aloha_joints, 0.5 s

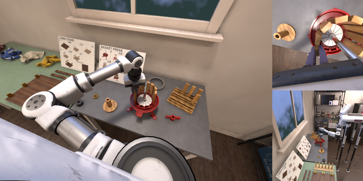R joints -85 91 83 123 85 95 112, 609 163 208, 0 -1 -100, 50 -87 1, 11. Torso joints 686. Base. Camera 242 25 692, 60 21 -77, 33 -94 0
[-1.489, 1.595, 1.456, 2.142, 1.482, 1.651, 1.958, 0.10, 0.686, 0.000, 0.000, 0.000]

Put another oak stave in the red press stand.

[-1.490, 1.592, 1.462, 2.143, 1.488, 1.648, 1.958, 0.24, 0.686, 0.000, 0.000, 0.000]
